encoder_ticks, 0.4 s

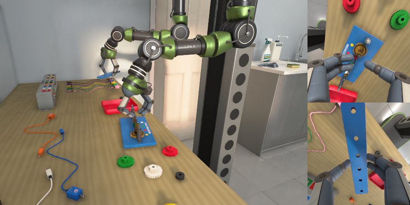R joints 20 -11 105 -15 -58 -156, 424 -368 145, -2 1 -100, -77 64 2, 33, tips 0 -26 145, 12 25 146, -12 25 146. L joints -7 -10 96 -14 -54 -156, 440 194 93, -9 -2 -100, 97 22 -9, 22, tips 0 20 129, 12 -19 131, -12 -19 131. Torso joints 835. Base. Camera 649 807 374, -38 -86 -33, -92 40 2
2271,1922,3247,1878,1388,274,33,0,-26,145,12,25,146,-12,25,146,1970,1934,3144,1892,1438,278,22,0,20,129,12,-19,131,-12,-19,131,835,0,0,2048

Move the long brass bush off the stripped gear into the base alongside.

2271,1922,3248,1878,1387,274,18,0,-6,138,12,8,141,-12,9,141,1972,1947,3078,1884,1491,291,22,0,19,129,12,-19,131,-12,-20,131,835,0,0,2048
